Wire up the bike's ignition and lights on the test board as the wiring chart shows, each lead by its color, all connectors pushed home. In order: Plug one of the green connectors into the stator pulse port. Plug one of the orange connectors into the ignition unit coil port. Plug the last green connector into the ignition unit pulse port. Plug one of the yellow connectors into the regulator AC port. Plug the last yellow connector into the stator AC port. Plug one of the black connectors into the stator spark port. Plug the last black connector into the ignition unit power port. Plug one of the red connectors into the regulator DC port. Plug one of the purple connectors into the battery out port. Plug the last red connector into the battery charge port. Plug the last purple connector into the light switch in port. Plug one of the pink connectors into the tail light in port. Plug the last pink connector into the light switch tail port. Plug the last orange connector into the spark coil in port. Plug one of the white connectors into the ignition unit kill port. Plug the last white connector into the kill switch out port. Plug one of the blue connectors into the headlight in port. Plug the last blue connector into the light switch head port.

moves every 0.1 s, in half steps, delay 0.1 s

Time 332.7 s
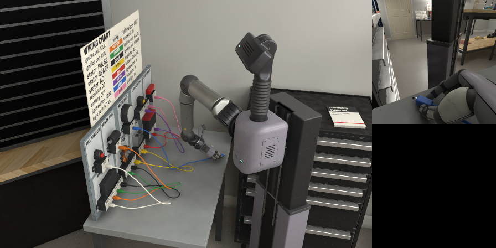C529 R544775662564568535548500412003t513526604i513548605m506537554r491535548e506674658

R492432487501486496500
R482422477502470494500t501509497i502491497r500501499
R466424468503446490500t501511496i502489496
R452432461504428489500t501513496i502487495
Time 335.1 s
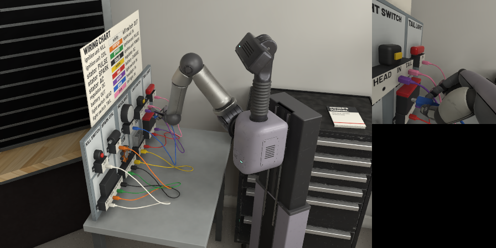C529 R466719667438566542532472591002t512528604i515547605m506538552r491536547e507631607

R453498516t505518493i502483492
R459502510t504513496i501488495
R473500504t504508498i500493497
hold
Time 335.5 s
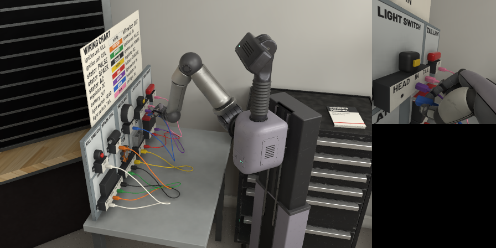C529 R458718670432564535521470593003t513527604i514547605m506538552r491536547e506631611

Rt502508498i501493498
R500498500
hold
hold
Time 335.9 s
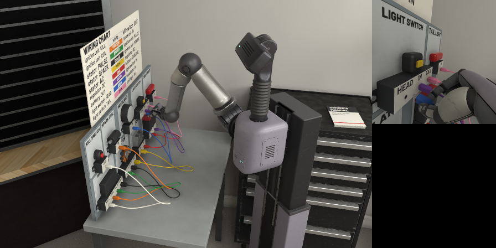C529 R457718670432564535520470593003t515527604i513548606m506538552r491536547e505632611

hold
Rt499507498i501491497
hold
hold
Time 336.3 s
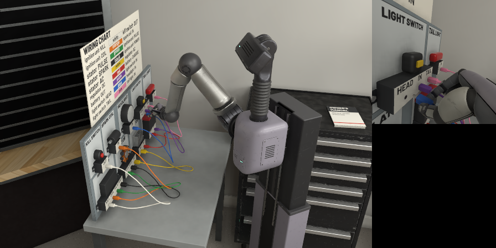C529 R457718670432564535521470593003t515527604i513548606m506538552r491536547e505632611

hold
hold
hold
hold
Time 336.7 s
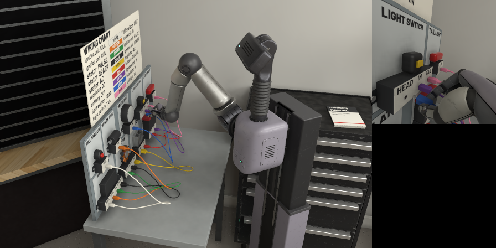C529 R457718670432564535521470593003t515527604i513548605m506538552r491536547e505632611

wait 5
R501498498499498497500t499507498
R497498497496490486500
R492498498495484475500
R490498497495486477500
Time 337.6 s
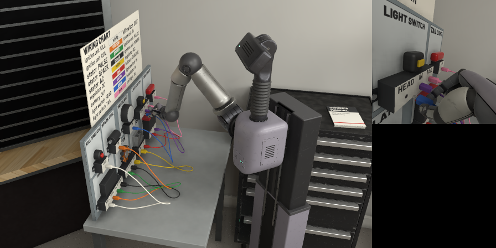C529 R457719670433567533517471594003t514527604i513548605m506538552r491536547e506632611

R490498497
R492498499
R491498501
R491498501
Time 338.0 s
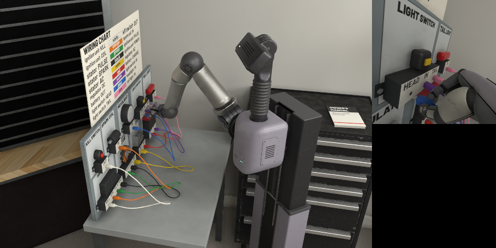C529 R456719670438573529510471595003t514527604i513548605m506538552r491536547e507630610

R491498501
R492498499
R492498499
hold
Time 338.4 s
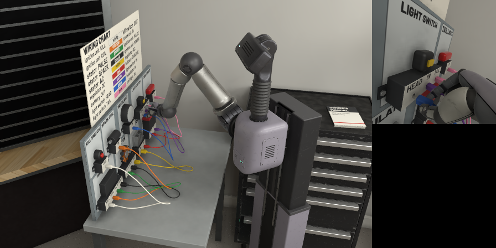C529 R454719670438573528510471595003t514527604i513548605m506538552r491536547e507631610

hold
R496500499t499509497i502489496
Rt499511496i502487495
Rt500513496i503485494
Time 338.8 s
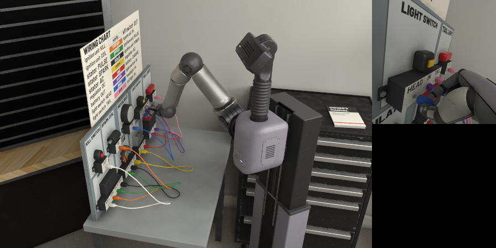C529 R454719670438573529510471595003t513527604i513548605m506538552r491536547e506631610

Rt501515495i503483493
Rt502517494i504482492
Rt502517494i503481491
hold
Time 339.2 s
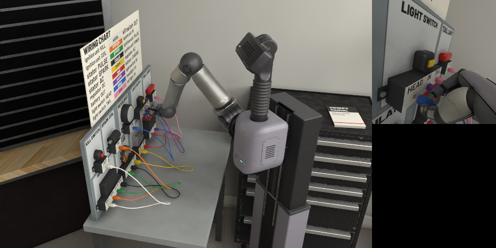C529 R454719670438573529510471595002t513528604i513548605m506538552r491536547e506631610

R501498496
R510498495
R512498495501502498500
R508500496501508496500t500516494i502484493
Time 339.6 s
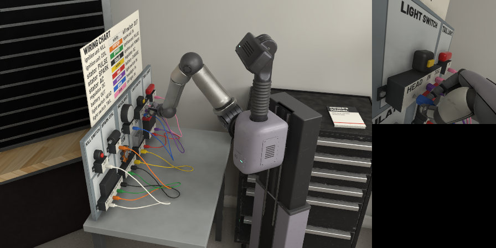C529 R454719670438573529510471595003t513527604i514547605m506538552r491536547e506631610

R501500498500510494500t500510497i501490497
R496500499499508496500t500508498i501493498
R494498498t501508498
R494498500i501491497
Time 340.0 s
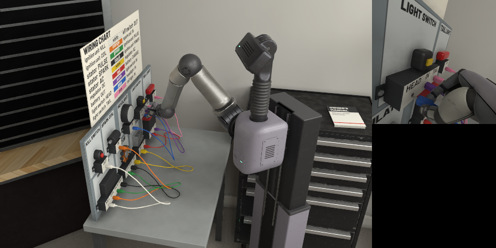C529 R454719670441574531514471595003t512527604i513548606m506538552r491536547e505631607

R494498500
R491498501
Rt502509497
R492498499t503511497i502489496
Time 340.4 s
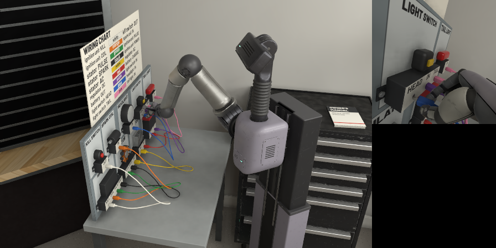C529 R454719671441575531514471595003t511527604i513548606m506538552r491536547e505632606

Rt504513496i502487495
Rt504514495i503485493
Rt505516494i503483492
Rt505518493i503482491
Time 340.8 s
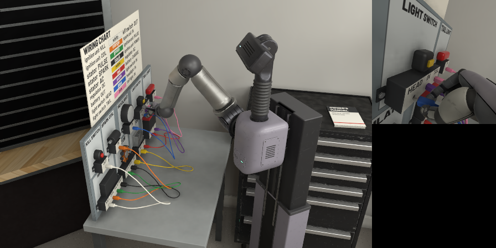C529 R454719671441575531514471595002t511527604i514547605m506538552r491536547e505632606

hold
Rt505516494i499481491
Rt506516494
hold
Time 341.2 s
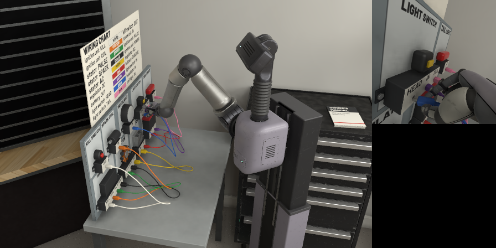C529 R454719671441575531514471595002t511529603i515548605m506538552r491536547e505632606

Rt507516495i503483493
R498500499t505514496i503486495
R499500497t504515495i503485494
R499500497
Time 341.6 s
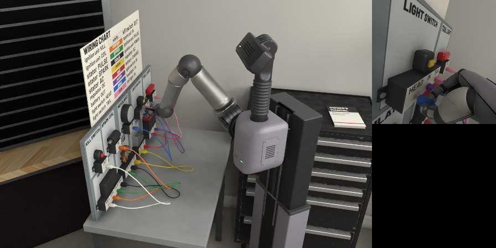C529 R453719671441575531514471595003t513527604i514548605m506538552r491536547e505632606

R501500496t503514495
R506498496
R513498494
R519498493t502511496i500487495
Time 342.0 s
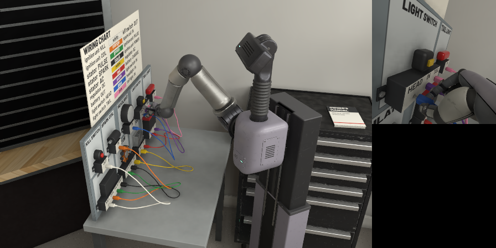C529 R454719670441575531514471595002t515528604i515548605m506538552r491536547e505632606

R521498492t501507498i499492497
R521498494t501505499i500493498
R514498494i501494498m500500501
R509498497r500499501
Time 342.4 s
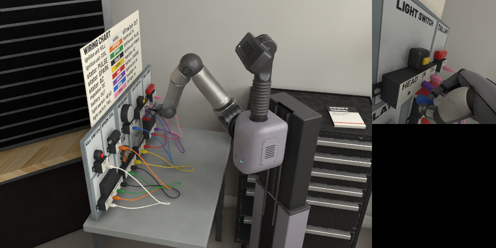C529 R457719670441575531514471595004t515526604i513548605m506538552r491536547e506631606

hold
hold
hold
hold
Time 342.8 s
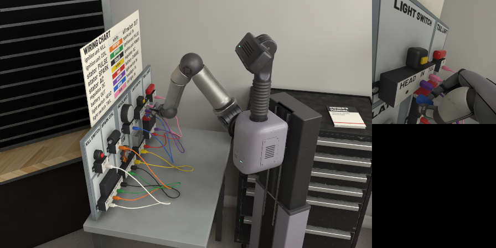C529 R457719670441575531514471595004t515526604i513548605m506538553r491536548e507630606

Rt499507498m500500501
R503498499
hold
hold
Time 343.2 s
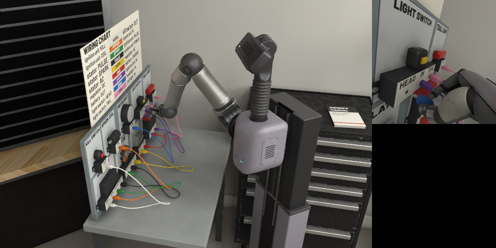C529 R457719670441575531514471595004t514526604i513548605m506537554r491535548e507630606

hold
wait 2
R492498499499496496500t500507498i501493498
R485496501498494493500t500508497i501492497m500500499
R482494503498494493500t500509497i502491497r500501499
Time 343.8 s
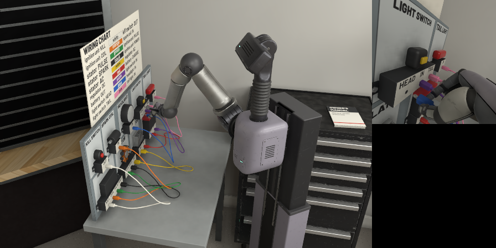C529 R457719670441575531514471595004t514527604i513548605m506538554r491535548e507630606

R485496501
R489498501
R489498501i501491497
R491498501
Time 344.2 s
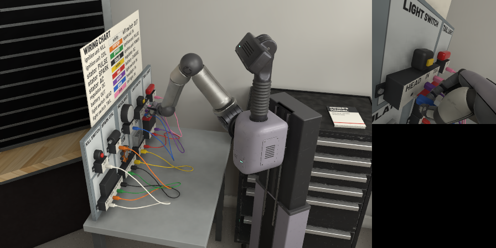C529 R455718670443577529510472595003t514527604i514548605m506538553r491536547e506631606

R491498501
R494498500
hold
Rt501510497i502489496
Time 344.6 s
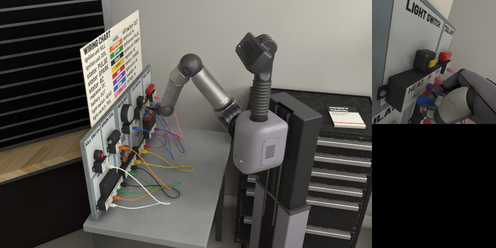C529 R453718671443577529510472595003t513527604i513548605m506537553r491536547e506631606

Rt501512496i502487495
Rt502514495i503485494
Rt502516495i503483493
Rt503521492i504478490
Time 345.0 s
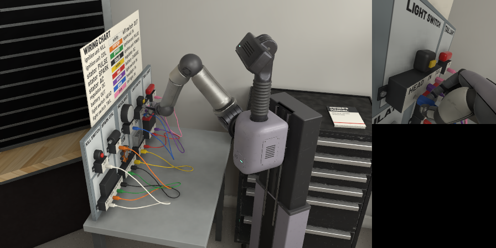C529 R453718671443577529510472595003t513527604i514548605m506537553r491536547e506631606

R496500494500502500500t504531484i505468480
R492502491500504500500t505534482i506465477
R490502491501506503500t506534481
R488502492501508503500i508465477
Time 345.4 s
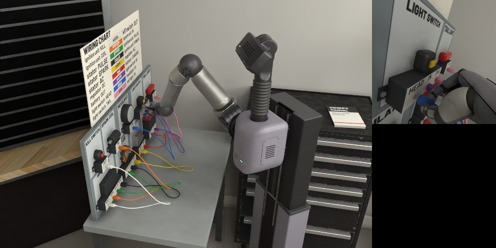C529 R453718671443577530511472595001t513529604i514548605m506537553r491536547e505632605

R483502493501510503500
R482502492501510503500
hold
R485502495
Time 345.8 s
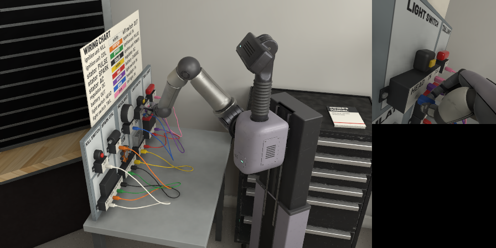C529 R453719670444576533517471594001t513529603i513548606m506537553r491536547e503633602

hold
hold
hold
R483502494499500502500
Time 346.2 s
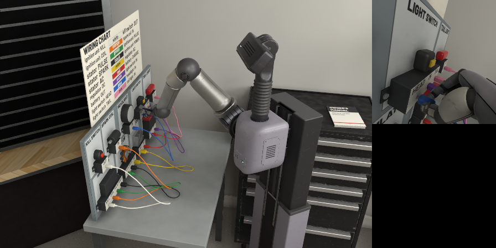C529 R452719670444576534519471594001t513530603i513548606m506537553r491536547e502634601

R481502494499502502500
R477502493499504502500
R475502494
hold
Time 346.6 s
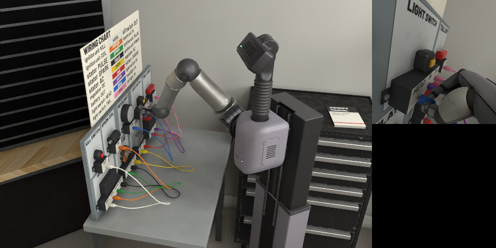C529 R452719670444575535521472594001t512530603i513549606m506537553r491536547e502634600

hold
R480504496
Rt506531483i509463476
hold
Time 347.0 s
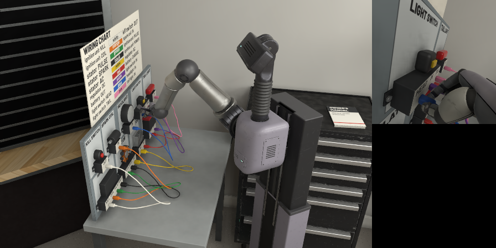C529 R451719670445575536522472593000t512530603i513549606m506537553r491536547e501635600

hold
R489502496t503517493i504479491
R494500498t501500500i500499500
R498500499t500498500i500501500
R504496501t500497500i500502500
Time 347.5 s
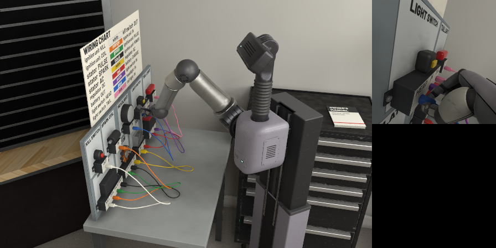C529 R451719670444575535522472594001t512530603i513550606m506537553r491536547e501635600

R516482497502500501500t500496500i500502499
R532462493500500500500t501492501i500507499m500500502r500499502
R557446499496498499500t501484501i500515499m500499504r500499504
R581444516490496497500t501478501i500521499r500499504e578446506
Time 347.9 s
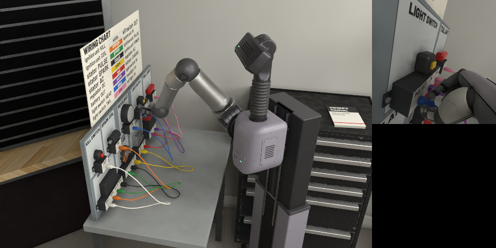C529 R452717670444575535521472594008t512525603i513554606m506537553r491536547e504633600

R607460545484496491500t500481501i500518500m499499506r500499505e579448521
R627480568476498482500m499500505r500499504e578456540
R639488576469506471500m499500505r500499504
R641486573464510461500
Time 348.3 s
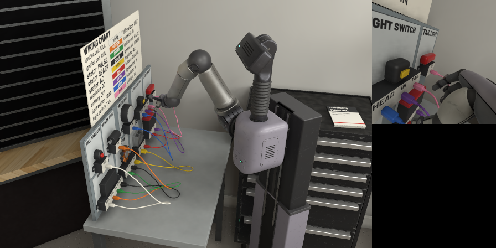C529 R467710675447580529518477596039t513504605i513575605m505536560r492535553e516625602

R631470555463512459500m500500501
R617454535467512460500
R600450524473508466500
R585456517479506472500
